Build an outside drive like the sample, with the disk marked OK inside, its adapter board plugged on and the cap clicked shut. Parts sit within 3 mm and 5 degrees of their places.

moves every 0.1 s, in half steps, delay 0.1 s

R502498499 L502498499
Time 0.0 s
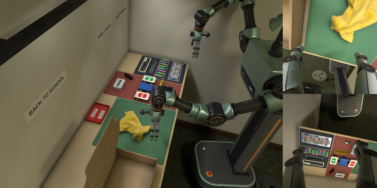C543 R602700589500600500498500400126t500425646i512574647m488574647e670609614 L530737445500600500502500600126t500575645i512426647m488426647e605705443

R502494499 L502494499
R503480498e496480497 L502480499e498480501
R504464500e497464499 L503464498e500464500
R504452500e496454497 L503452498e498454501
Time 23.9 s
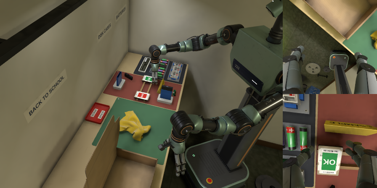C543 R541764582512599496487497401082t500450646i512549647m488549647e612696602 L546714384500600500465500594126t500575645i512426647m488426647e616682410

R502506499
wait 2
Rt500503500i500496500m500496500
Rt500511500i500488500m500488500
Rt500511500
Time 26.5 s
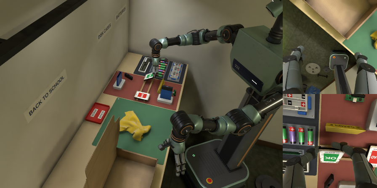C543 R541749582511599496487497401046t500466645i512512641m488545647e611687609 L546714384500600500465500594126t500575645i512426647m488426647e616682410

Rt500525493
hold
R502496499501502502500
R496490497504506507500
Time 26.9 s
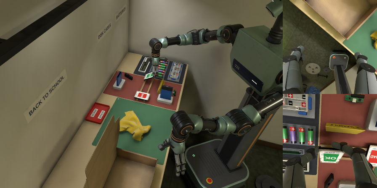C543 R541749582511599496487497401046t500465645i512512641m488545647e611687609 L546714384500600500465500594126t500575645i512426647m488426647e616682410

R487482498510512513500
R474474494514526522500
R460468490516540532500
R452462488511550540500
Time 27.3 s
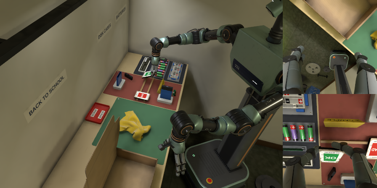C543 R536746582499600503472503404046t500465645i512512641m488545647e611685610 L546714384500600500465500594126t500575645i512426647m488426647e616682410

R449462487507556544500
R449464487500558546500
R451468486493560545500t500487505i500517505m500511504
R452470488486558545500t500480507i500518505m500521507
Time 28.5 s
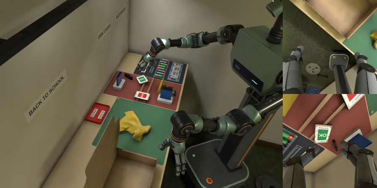C543 R517742579475596509418484445067t500457646i512541647m488541647e605695598 L546714384500600500465500594126t500575645i512426647m488426647e616682411

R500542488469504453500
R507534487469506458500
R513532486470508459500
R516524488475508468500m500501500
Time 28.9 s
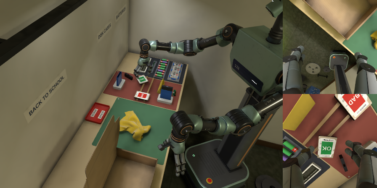C543 R518752576509599486413501450081t500450646i512548646m488548646e591695584 L546714384500600500465500594126t500575645i512426647m488426647e616683411

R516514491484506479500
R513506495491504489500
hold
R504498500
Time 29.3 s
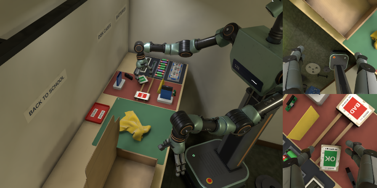C543 R520755574523594475412508453082t500450646i512548646m488549647e586693581 L546714384500600500465500594126t500575645i512426647m488426647e617683411

hold
hold
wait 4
R503512498
R503526498502500499500
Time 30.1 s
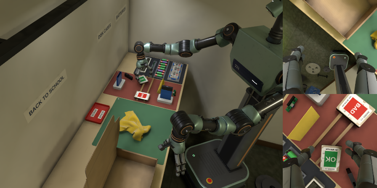C543 R520755574523594475412508453082t500450646i512548646m488549647e586694580 L546714384500600500465500594126t500575645i512426647m488426647e616683411

R503534498
R503534498503500501500
R503528498
R503516498
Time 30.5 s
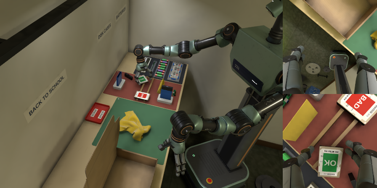C543 R520763574523594476412510453082t500450646i512548646m488549647e585694577 L546714384500600500465500594126t500575645i512426647m488426647e616683411

R503506501
hold
hold
Rt500504500i500495500m500496500
Rt500512500i500489500m500488500
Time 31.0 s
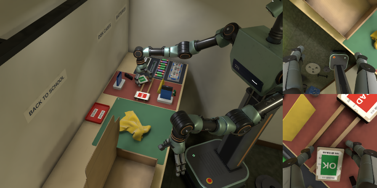C543 R520765574523594476412509453081t500450646i512548646m488548647e585694577 L546714384500600500465500594126t500575645i512426647m488426647e616683411

Rt500508500i500494500m500494500
Rt500500499m500498500
Rt500502500i500498500m500497500
Rt500515498i500488499m500487499
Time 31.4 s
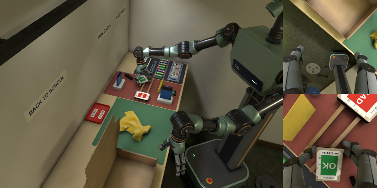C543 R520765574523594476412509453069t500456645i512541646m488542647e585694577 L546714384500600500465500594126t500575645i512426647m488426647e616683411

Rt500528495i500479497m500478497
Rt500531492i500477496m500475495
R503496498t500524494i500487497m500477496
R506492499t500520496i500496500
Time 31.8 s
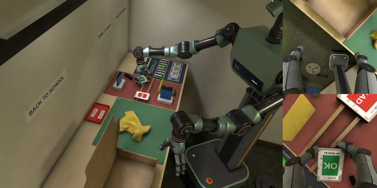C543 R520765574523594476412509453051t500465645i512520643m488545646e585694577 L546714384500600500465500594126t500575645i512426647m488426647e616683411

R503484498t500509499i500504502m500478498
R502472499t500505500i500507503m500481499
R502462499t500504500i500508502m500484499
R503458498t500503499i500507501m500487499
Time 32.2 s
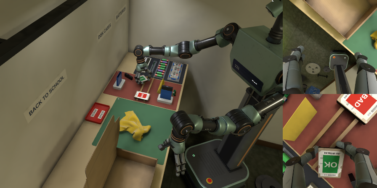C543 R520760574523594476412509453055t500462646i512526646m488544647e586694579 L546714384500600500465500594126t500575645i512426647m488426647e616683411

R503456498t500506499i500504500m500483498
R503464498t500517497i500494499m500476497
R503470498t500529492i500485495m500470494
R503476498t500532491i500483495m500468493
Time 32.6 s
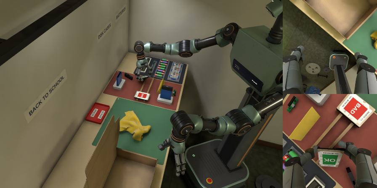C543 R520753574523594476412509453054t500463645i512524645m488543647e587694581 L546714384500600500465500594126t500575645i512426647m488426647e616683411

R503478498i500487496m500465492
R503480498m500462491
R503482501i500498500m500460491
R503488501t500526492
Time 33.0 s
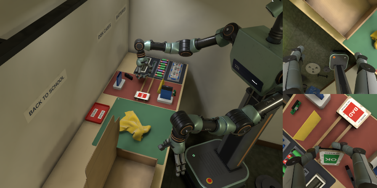C543 R520749574523594476412509453046t500466645i512511641m488545647e587693582 L546714384500600500465500594126t500575645i512426647m488426647e616683411

Ri500501501m500462492
hold
Rt500525493
R503496498501500502500
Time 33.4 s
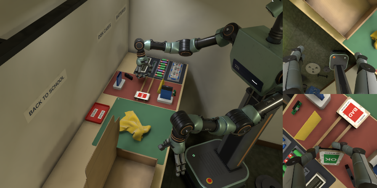C543 R520749574523594476412509453046t500466645i512512642m488545647e587693582 L546714384500600500465500594126t500575645i512426647m488426647e616683411

R495490498506504506500
R487484501514508513500
R475478500524516523500
R464470497530526534500t500524493i500501500
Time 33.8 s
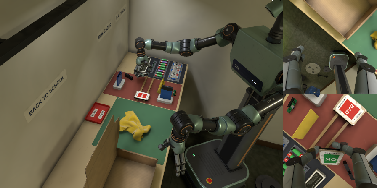C543 R516747574512598485409505460046t500466645i512512642m488545647e589694584 L546714384500600500465500594126t500575645i512426647m488426647e617683411

R459462496531536542500
R459460493527542549500
R460460490519550551500
R464462488509552552500
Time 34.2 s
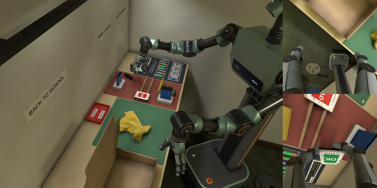C543 R506739573477597506403477488047t500466645i512513642m488545647e596698587 L546714384500600500465500594126t500575645i512426647m488426647e616683411

R465462490500554553500
R467464491492552551500
R467466491484552550500
R467468491480550550500
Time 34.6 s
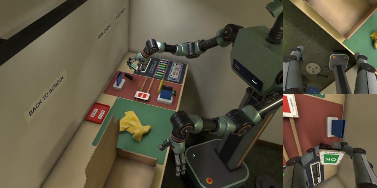C543 R497731572446583518422444527047t500466645i512513642m488545647e601702588 L546714384500600500465500594126t500575645i512426647m488426647e616682411

R466466492474550551500
R468468493468546550500
R469470494464544550500
R469472494463540548500
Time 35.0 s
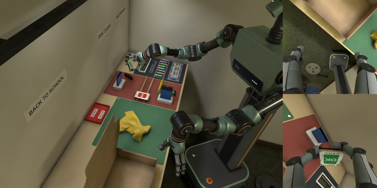C543 R488724570426563523463432564047t500466645i512513642m488545647e604706585 L546714384500600500465500594126t500575645i512426647m488426647e616682411

R469474494458536548500
R468474493454534549500
R469478494453532547500
R469480494452528545500
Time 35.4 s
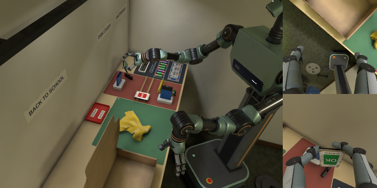C543 R481719569414543527504453588047t500466645i512513642m488545647e605709580 L546714384500600500465500594126t500575645i512426647m488426647e616682411

R474490494457522538500
R477500492461516533500
R485504494473510522500
R494506497484506512500
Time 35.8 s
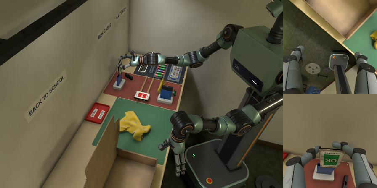C543 R475719568409530528523482596047t500466645i512513642m488545647e605711574 L546714384500600500465500594126t500575645i512426647m488426647e616683411

R499502498491504505500
hold
hold
hold
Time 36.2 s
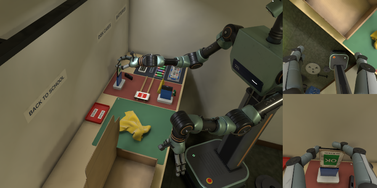C543 R474719567409529528525487596047t500466645i512513642m488545647e604712573 L546714384500600500465500594126t500575645i512426647m488426647e616683411

R503498501
R501502502
R501504502
R503502501501500502500
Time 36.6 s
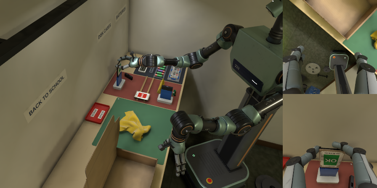C543 R474720568409529528525486596047t500466645i512513642m488545647e604712573 L546714384500600500465500594126t500575645i512426647m488426647e616683411

R503504501
R502508499
R502508499
R503506498
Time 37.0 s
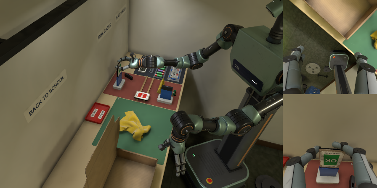C543 R474722568408528528525486596047t500466645i512513642m488545647e605712573 L546714384500600500465500594126t500575645i512426647m488426647e616683411

R504508500
R504508500
R503504501
hold
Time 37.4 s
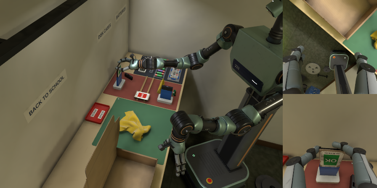C543 R474724568408528528525486596047t500466645i512513642m488545647e605712572 L546714384500600500465500594126t500575645i512426647m488426647e616683411

hold
R503496498
R503498498
R502506499
R503518501
R503532498
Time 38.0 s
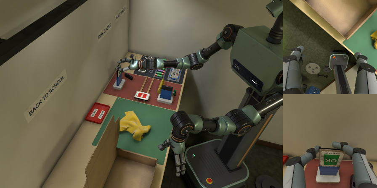C543 R474726568408528528525486596047t500466645i512513642m488545647e605713572 L546714384500600500465500594126t500575645i512426647m488426647e616683411

R503548498
R502552499
R502546499500498500500
R504538500
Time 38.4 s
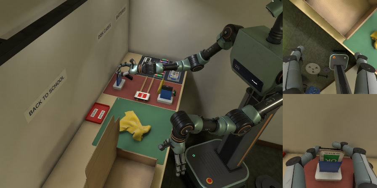C543 R474737568408528528525486596047t500466645i512513642m488545647e606714568 L546714384500600500465500594126t500575645i512426647m488426647e616683411

R504528500
R504516500
R502508499
hold
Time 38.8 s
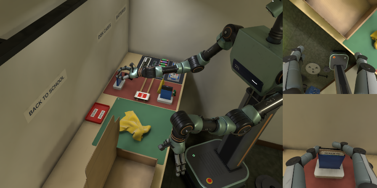C543 R474743568408528528525486596047t500466645i512513642m488545647e606715567 L546714384500600500465500594126t500575645i512426647m488426647e616683411

hold
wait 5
Rt500516496i500503501m500470497
Rt500507502i500514505m500482500
Rt500484506i500537509m500499503
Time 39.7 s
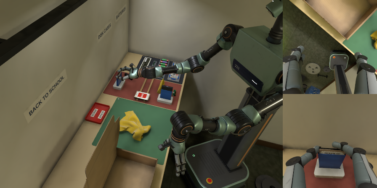C543 R474743568408529528525486596048t500466645i512515642m488546647e606714567 L546714384500600500465500594126t500575645i512426647m488426647e616683411

Rt500465502i500546506m500519502
Rt500466498i500542500m500526499
Rt500474496i500526497
Ri500516496m500514497
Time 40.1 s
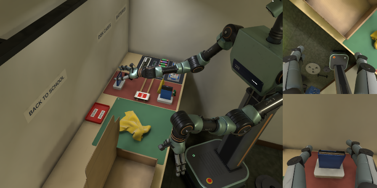C543 R474743568408529528525486596112t500433648i512561650m488563649e606714567 L546714384500600500465500594126t500575645i512426647m488426647e616682411

Rt500495498i500509497m500508498
Rt500498499
R511494499t500507499i500493499m500492499
R524492498t500512500i500488500m500488500
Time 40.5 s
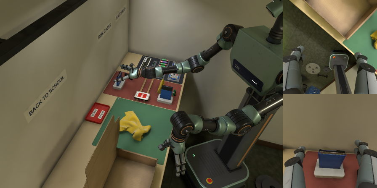C543 R474743568408529528525486596126t500426646i512573646m488573647e606715567 L546714384500600500465500594126t500575645i512426647m488426647e616682411

R546492497499496503500i500488500m500489500
R572492494497494504500t500509500i500488500m500489500
R596494492496496500500t500507500i500488500m500489500
R611496493495496496500t500506500i500488500m500489500
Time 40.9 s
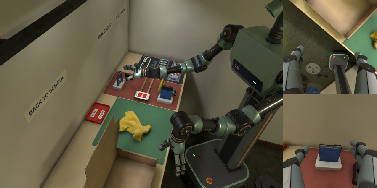C543 R486742567407528525522488597102t500439646i512557647m488558647e620717576 L546714384500600500465500594126t500575645i512426647m488426647e616683411

R614502491493496492500t500506499i500488499m500489500
R616506490494496490500t500507499i500488494m500489496
R616510490493496488500t500507499i500488489m500489492
R613512489493496483500t500508500i500489486m500487487
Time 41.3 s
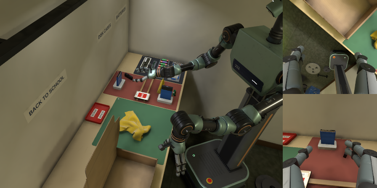C543 R511743565409535520518491598079t500447645i512541644m488544645e639714589 L546714384500600500465500594126t500575645i512426647m488426647e616682410

R616514490493498479500t500509497i500496493m500495493
R615514488493500479500t500510493i500497494m500496493
R618518489492502477500t500510490m500497495
R613520489491502475500t500509490m500497496
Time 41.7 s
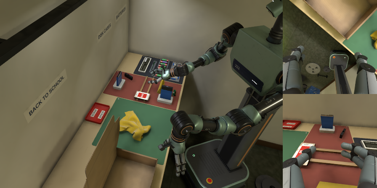C543 R537747562415550517516494599059t500458641i512533633m488535634e653706598 L546714384500600500465500594126t500575645i512426647m488426647e616682410

R611520490490504474500t500504494
R613522494490508469500t500502495
R610522496490512469500t500502498
R612526499490514469500t500502502i500497500m500497499
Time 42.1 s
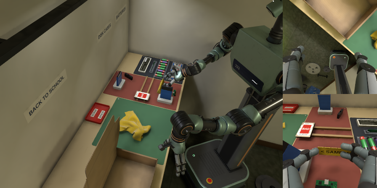C543 R561752561428567516520498598050t500465632i512532631m488532632e665698603 L546714384500600500465500594126t500575645i512426647m488426647e616682410

R611528502490518469500t500499502i500500501m500500499
R609530503489522467500t500500498m500501500
R606536505490526466500i500501500
R602544507491530468500t500501497
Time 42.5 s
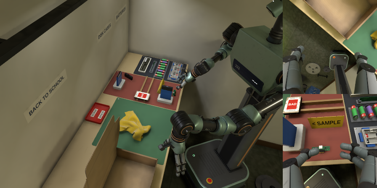C543 R586759562449584519533499594049t500466632i512532632m488532631e677694600 L546714384500600500465500594126t500575645i512426647m488426647e616682410

R591550507492530470500
R576554505495530471500
R557550503496526477500
R535540501497518486500
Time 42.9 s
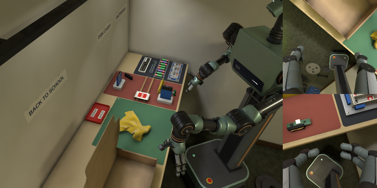C543 R605770563473593524553494584049t500467630i512532631m488533631e685696591 L546714384500600500465500594126t500575645i512426647m488426647e616682410

R517524502498510492500
R507510501
hold
hold
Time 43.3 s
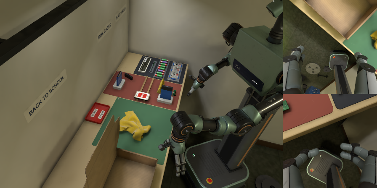C543 R608775563480595524558492581049t500467630i512532631m488533631e685698589 L546714384500600500465500594126t500575645i512426647m488426647e616682410

hold
hold
R500498500
R498500501
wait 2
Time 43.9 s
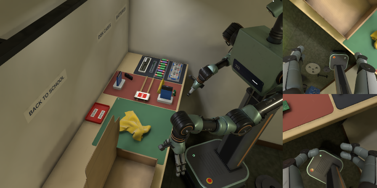C543 R608775563480595524558492581049t500467630i512532631m488533631e685698589 L546714384500600500465500594126t500575645i512426647m488426647e616682410

hold
R503494501 L503494501
R503484501e502488495 L503482501e500482500
R502468499e502470492 L503466501e500466500
R502454499e500458496 L502452499e500454500
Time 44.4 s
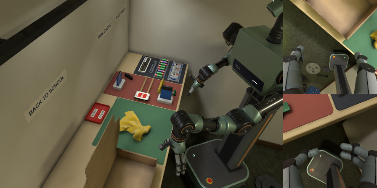C543 R608773563480595524558492581049t500467630i512532631m488533631e685694589 L546712384500600500465500594126t500575645i512426647m488426647e616679410

R503446501e497454504 L503446501e497450499
R503446501e498454505 L503444501e497450499
R501452502e498458501 L503452501e497454499
R501458502e499462498 L503458501e500458500
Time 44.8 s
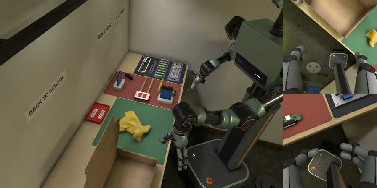C543 R608762563479595524558492581049t500467630i512532631m488533631e685684590 L546700384500600500465500594126t500575645i512426647m488426647e616668410

R502456499e499462498 L502458499e500458500
R502460499e500462496 L502462499e500458500
R503476501e503470489 L504476500e503468501
hold
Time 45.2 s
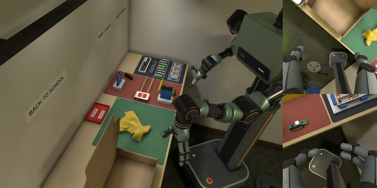C543 R608753563480595524558492581049t500467630i512532631m488533631e685675589 L546692384500600500465500594126t500575645i512426647m488426647e616660410

hold
hold
hold
hold
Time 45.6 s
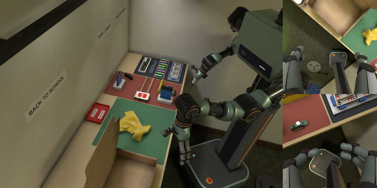C543 R608753563480595524558492581049t500467630i512532631m488533631e685675589 L546692384500600500465500594126t500575645i512426647m488426647e616660410

B500498503
B501491514
B502481531
R498500505500500500500 B504470547
